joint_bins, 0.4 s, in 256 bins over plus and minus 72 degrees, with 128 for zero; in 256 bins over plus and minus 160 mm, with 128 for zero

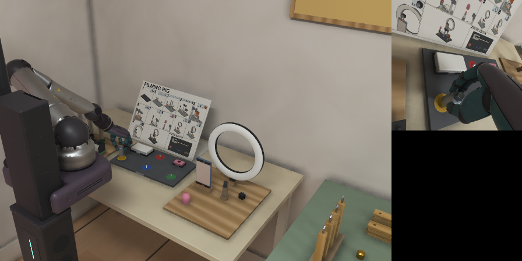R joints -82 68 -53 112 49 16 42, 458 194 810, -1 1 -100, 84 -54 -1, 16, tips 16 30 124, 24 61 125, 6 62 125, -9 40 59, -21 40 53. Torso joints 703. Base. Camera -679 -1016 1781, 72 50 -47, 58 -81 2

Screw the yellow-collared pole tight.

127 146 112 108 123 177 179 4 128 127 129 128 128 128 128 128 128 127 129 128 128 129 127 128 128 128 128
